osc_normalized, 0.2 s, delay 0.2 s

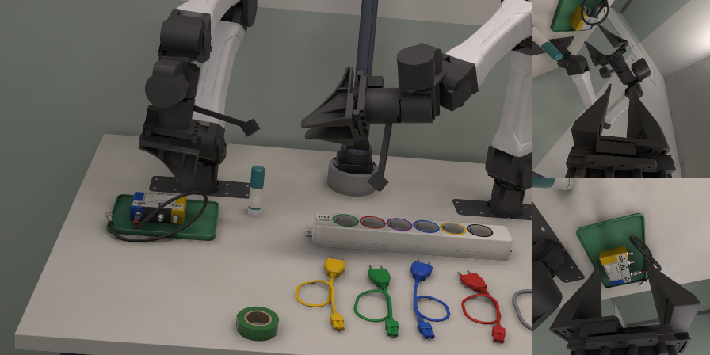R 213 -313 94, 7 -11 -99, 100 0 7, 75. L 293 -120 232, -23 -96 -18, 57 -28 77, 32. Camera 1625 -232 762, -91 3 -42, 0 100 8

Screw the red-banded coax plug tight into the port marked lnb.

[-0.039, 0.011, 0.060, 0.011, 0.042, -0.001, -1.00, 0.000, 0.000, 0.000, 0.000, 0.000, 0.000, 0.15]
